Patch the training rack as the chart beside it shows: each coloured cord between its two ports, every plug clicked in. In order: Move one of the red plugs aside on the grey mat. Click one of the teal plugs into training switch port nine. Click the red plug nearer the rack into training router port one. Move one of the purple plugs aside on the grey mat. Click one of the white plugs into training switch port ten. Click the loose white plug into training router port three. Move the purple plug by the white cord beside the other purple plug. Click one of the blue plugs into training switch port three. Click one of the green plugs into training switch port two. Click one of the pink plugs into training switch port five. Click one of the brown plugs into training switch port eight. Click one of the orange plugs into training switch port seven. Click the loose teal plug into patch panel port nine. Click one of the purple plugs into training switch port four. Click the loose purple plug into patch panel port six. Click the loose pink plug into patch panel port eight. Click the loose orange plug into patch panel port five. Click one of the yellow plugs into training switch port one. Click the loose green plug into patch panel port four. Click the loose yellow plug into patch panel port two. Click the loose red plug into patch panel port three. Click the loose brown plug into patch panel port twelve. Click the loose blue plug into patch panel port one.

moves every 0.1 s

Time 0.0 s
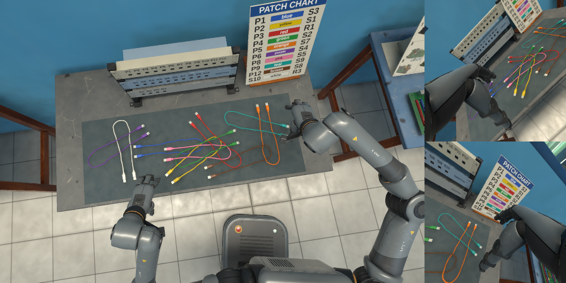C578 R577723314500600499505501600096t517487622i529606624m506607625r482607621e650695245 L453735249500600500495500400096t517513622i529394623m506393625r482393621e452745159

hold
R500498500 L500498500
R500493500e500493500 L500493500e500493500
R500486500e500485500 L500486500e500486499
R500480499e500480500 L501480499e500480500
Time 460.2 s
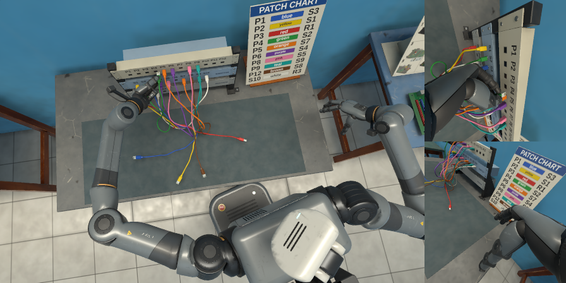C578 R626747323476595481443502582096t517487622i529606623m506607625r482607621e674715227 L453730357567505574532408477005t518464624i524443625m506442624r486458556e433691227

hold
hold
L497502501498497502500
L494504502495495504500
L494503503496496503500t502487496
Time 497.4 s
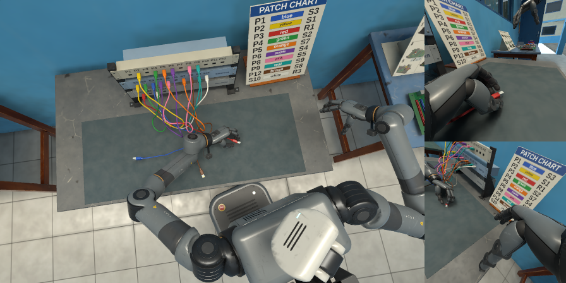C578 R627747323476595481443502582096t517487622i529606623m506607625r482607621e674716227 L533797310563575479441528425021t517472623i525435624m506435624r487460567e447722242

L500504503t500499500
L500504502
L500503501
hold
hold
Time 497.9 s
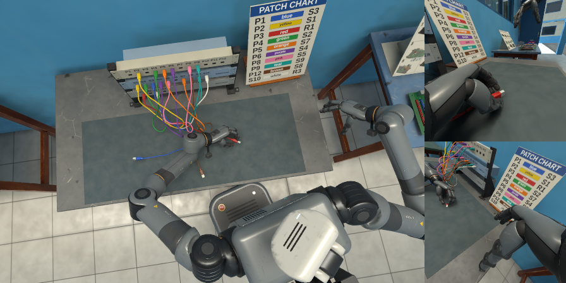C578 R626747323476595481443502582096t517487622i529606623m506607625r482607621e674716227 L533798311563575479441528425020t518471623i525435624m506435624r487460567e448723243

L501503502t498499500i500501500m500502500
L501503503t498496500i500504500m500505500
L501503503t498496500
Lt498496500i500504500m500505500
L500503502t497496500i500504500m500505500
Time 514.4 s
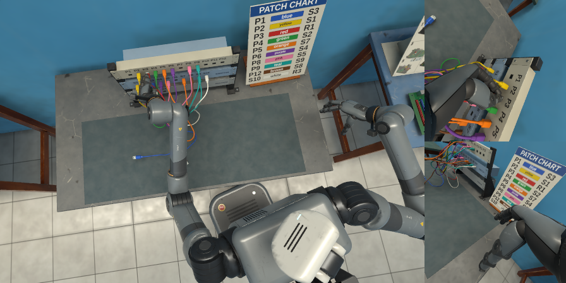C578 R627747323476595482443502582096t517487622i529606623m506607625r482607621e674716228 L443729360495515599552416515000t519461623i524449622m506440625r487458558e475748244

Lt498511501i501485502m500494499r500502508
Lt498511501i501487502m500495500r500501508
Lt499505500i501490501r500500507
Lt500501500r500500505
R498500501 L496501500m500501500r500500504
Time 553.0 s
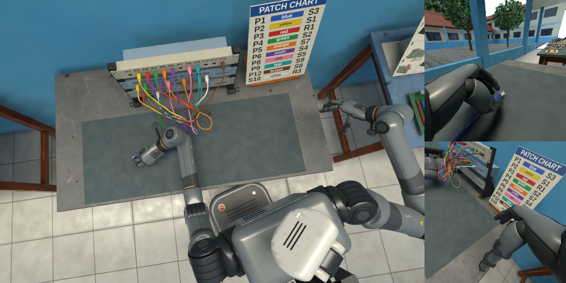C578 R626747323476595481443502582096t517487622i529606623m506607625r482607621e674716227 L421797295435576507542528586021t517472623i525435625m506435625r487460567e490760230

L500507500
hold
hold
hold
L502493500500497500500
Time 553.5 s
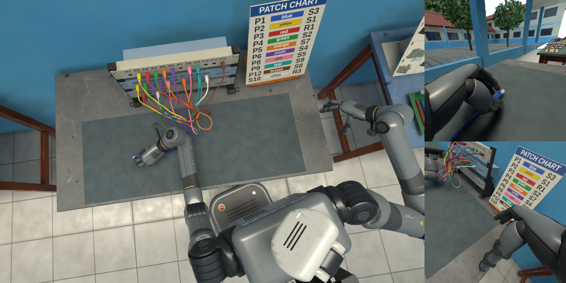C578 R626747323476595481443502582096t517487622i529606623m506607625r482607621e674716227 L421798295435576507542527586021t517472623i525435625m506435625r487460567e490760231

L504487500500493500500
L512488501500489501500
L519495502500488501500
L516504501500491501500
L508512500
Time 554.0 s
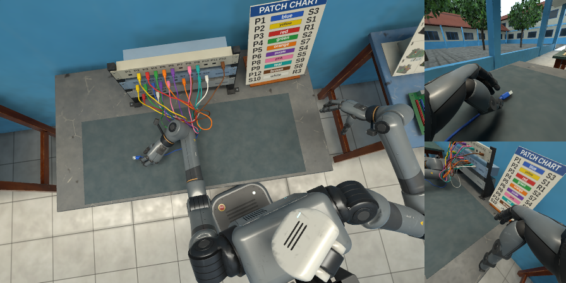C578 R627747323476595481443502582096t517487622i529606623m506607625r482607621e674716227 L428795295434575496526528592021t517472623i525435625m506435625r487460567e493757238

L502512500
L499508500
L496503500
L494501499
L493500499
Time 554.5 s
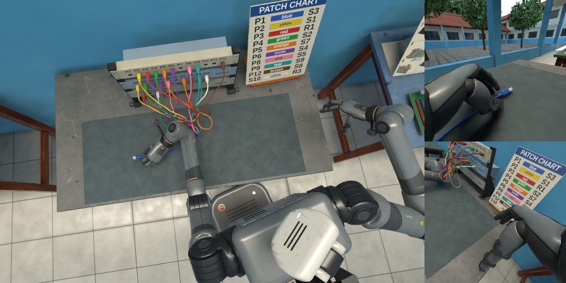C578 R627747323476595481443502582096t517487622i529606623m506607625r482607621e674716227 L426798295434575496526528592020t517472623i525435625m506435625r487460567e493757239

L492500500
L490501500
L489502499
L490502499t500500501
L492502499
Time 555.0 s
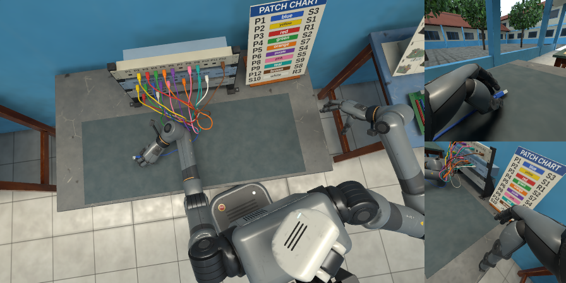C578 R627747323476595481443502582096t517487622i529606623m506607625r482607621e674716227 L422798295434575497527528592019t517470623i525435625m506435625r487460567e490756240

L495502499t499501501
L497502499
hold
Lt499502500
hold
Lt499503500
Lt500499500i500503500m500503500
L498502500t500496500i499506500m500505500
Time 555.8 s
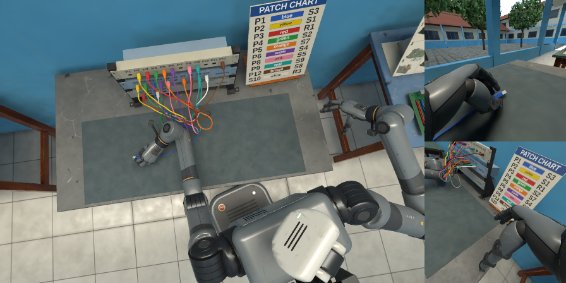C578 R627747323476595481443502582096t517487622i529606623m506607625r482607621e674716227 L421798295434575497527527592017t517470623i525436625m506437625r487460567e490756240

L497502500m500505500
Lt500496500i499506500m500501500
Lt500498499i500502499m500502499
L498502500t500492498i500504498m500505498r500500498
Lt501486495i499507497m500508496r500500497
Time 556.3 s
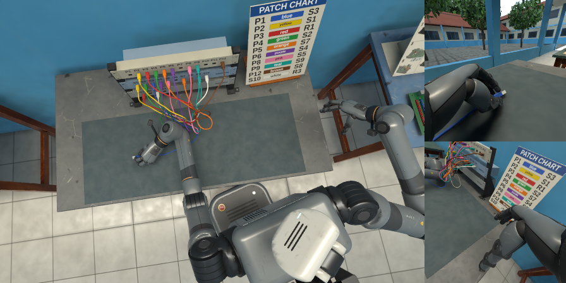C578 R627747323476595481443502582096t517487622i529606623m506607625r482607621e674716227 L420798295434575497526528592011t517467623i525440624m506439625r487460566e489755240

Lt501484495r500500497
Li499508498m500508497r500500497
Lr500500497
Li499508497r500500497
Lr500500497
hold
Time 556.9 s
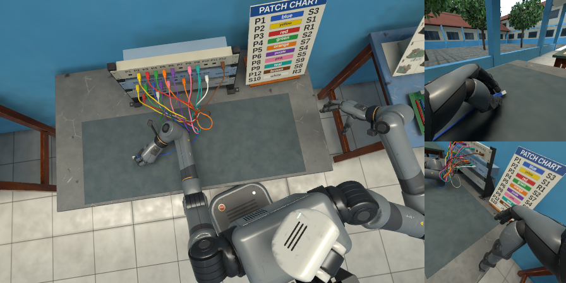C578 R627747323476595481443502582096t517487622i529606623m506607625r482607621e674716227 L420798295434575496526528592010t517466623i525441624m506439624r487460560e489755240

L500500500t502485495r500499497
L500491499
L500480500501501500500
L500470499508504499500i500504499m500506498r500499499
L500464497515508499500t500497499i500500501m500503499r500499499
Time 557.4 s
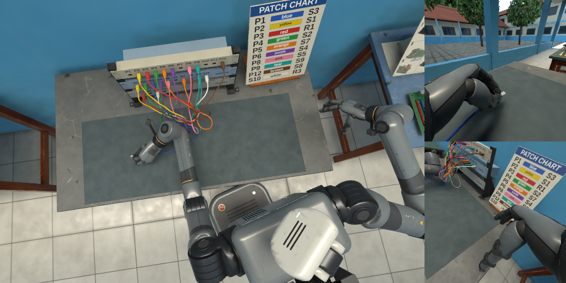C578 R626747323476595481443502582096t517487622i529606623m506607625r482607621e674716227 L420791295434576502529523593000t518460621i524447622m506442624r487458557e490757236

L499461496520512498500t500498500i500499501r500499499
L499462496522513497500t500497499i500501500e505513465
L499462496522513496500t500495498m500504498
L499462497522513496500t500493497i500502499
L498462499522513494500t500494498e496504476
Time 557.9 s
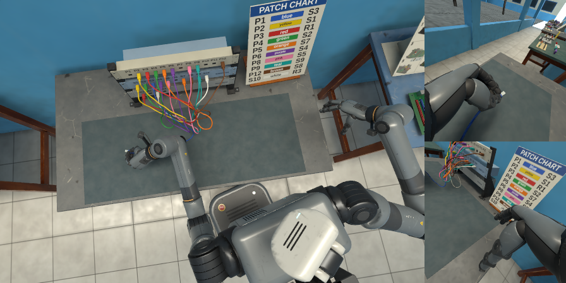C578 R626747323476595481443502582096t517487622i529606623m506607625r482607621e674716228 L420768295447568550552479583000t518460621i524447623m506443623r486457557e494764219

L497463502522513493500t500493497e483501477
L496465507522514492500t501491497i500502499m500505498e478498482
L496466512521514490500e478497488
L496469517520514489500e484496500
L495471522520514488500e487495507
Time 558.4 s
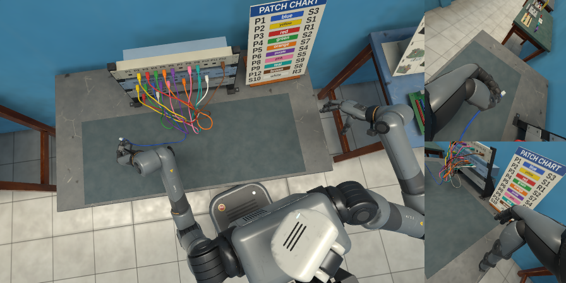C578 R626747323476595481443502582096t517487622i529606623m506607625r482607621e674716228 L419749302475548584562441552000t518459621i524447623m506443624r486457557e484763212

L495476525519513487500e489495513
L494478528518513486500e487493514
L494481530518514485500e486492518
L494481531517514484500e488491523
L494482531516514483500e489489527
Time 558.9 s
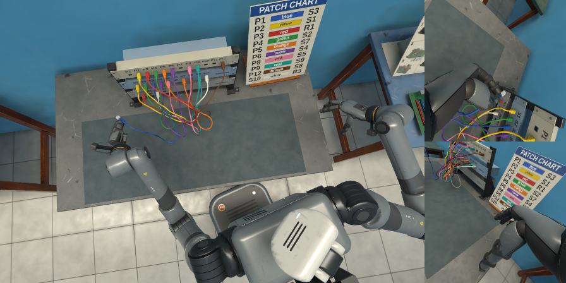C578 R626747323476595481443502582096t517487622i529606623m506607625r482607621e674716227 L417736319508519598550414512000t518459621i524447623m506443624r486457557e477759221

L495482532515513482500e489486528
L497482532514513481500
L500482532514514480500
L507484529513514480500
L516487525511513480500
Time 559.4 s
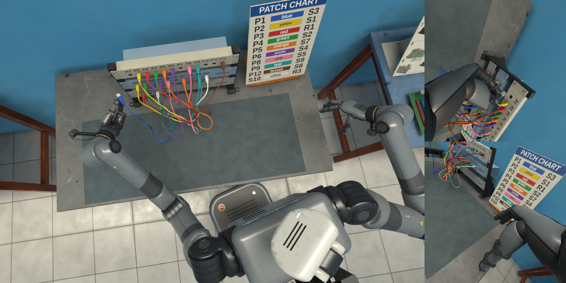C578 R626747323476595481443502582096t517487622i529606623m506607625r482607621e674716227 L419725335534486593516403479000t518459621i524447623m506443624r486457557e472751236

L525495520509513479500e503494514
L529504517509514478500t501495498i500501500m500504498e502499503
L521512522508514478500t500496498e498494507
L509516528506512480500t501495498
L502515530504509485500t501492497i500502499m500505498
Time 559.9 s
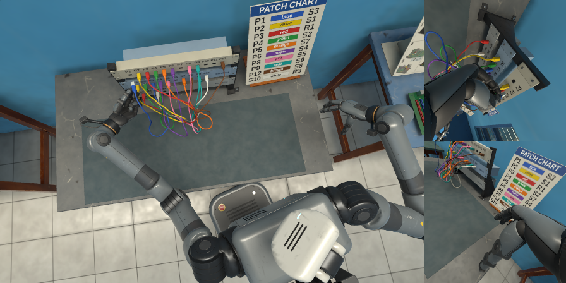C578 R626747323476595481443502582096t517487622i529606623m506607625r482607621e674716227 L429728347544458579472410467000t517460621i524447623m506443623r486457557e471746243

L499513527502505492500t501491497
L499508517i500502499
L499504508500500499500t501492497
L499502503t501494498i500501500m500504498
Lt500499499i500499500m500502499
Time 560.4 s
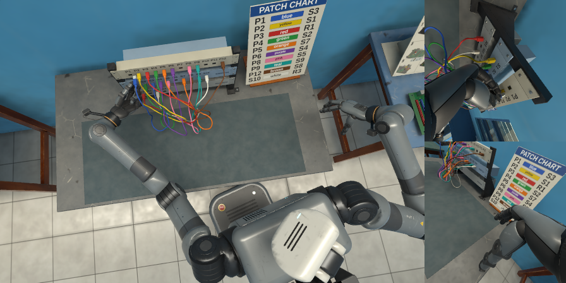C578 R627747323476595481443502582096t517487622i529606623m506607625r482607621e674716227 L429731353544454577467412466000t517459621i524447623m506443623r486457557e468741248

Lt500501500i500498501m500501500
Lt500499500i500500501m500502500
hold
hold
Lt501496499i500501499m500503499
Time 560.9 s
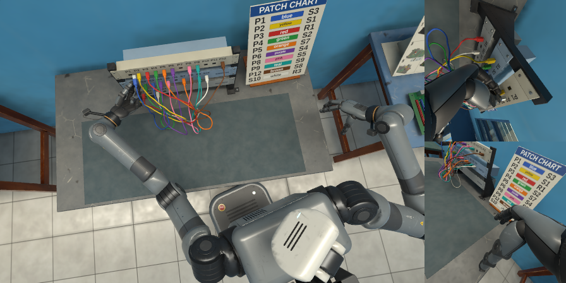C578 R627747323476595481443502582096t517487622i529606623m506607625r482607621e674716227 L429731354544454578467412467000t517461622i524446624m506443624r486457557e468741248

Li500501499m500504499
hold
hold
hold
hold
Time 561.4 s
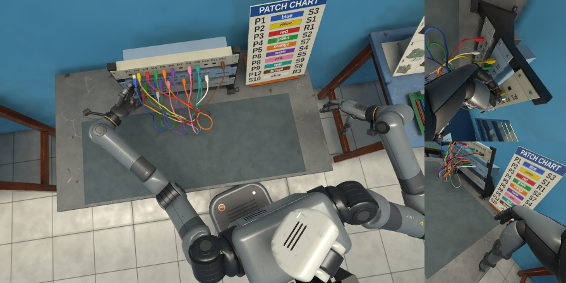C578 R626747323476595481443502582096t517487622i529606623m506607625r482607621e674716227 L429731354544454578467412467000t517461622i524447623m506443624r486457557e468741248

hold
hold
hold
L499500500498500501500
L498500500496500502500
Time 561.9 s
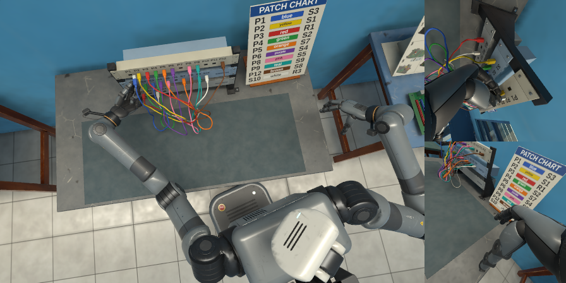C578 R626747323476595481443502582096t517487622i529606623m506607625r482607621e674716227 L429731354544456578468411468000t517461622i524447623m506443624r486457557e468740248

L496499500495499504500
L495500500493499505500
L494500500491499506500
L493500500491499506500
L494500500491499506500
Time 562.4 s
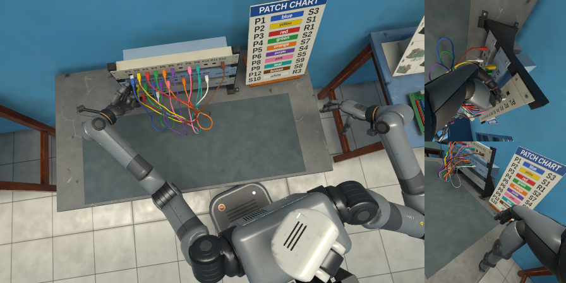C578 R626747323476595481443502582096t517487622i529606623m506607625r482607621e674716227 L426732354546473584478404481000t517461622i524447623m506443624r486457557e465738248

L494500500491499506500
L495499500493499505500
L496500500495499504500
L498500500496499502500
L499500500
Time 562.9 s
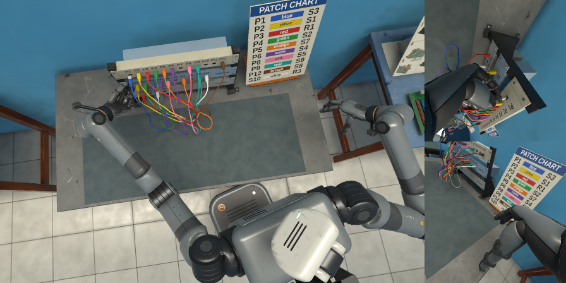C578 R626747323476595481443502582096t517487622i529606623m506607625r482607621e674716227 L424732354546485587485402491000t517461622i524447623m506443624r486457557e462735249

hold
hold
hold
L500500501500502500500
L500499501500503500500
L500499502500504499500
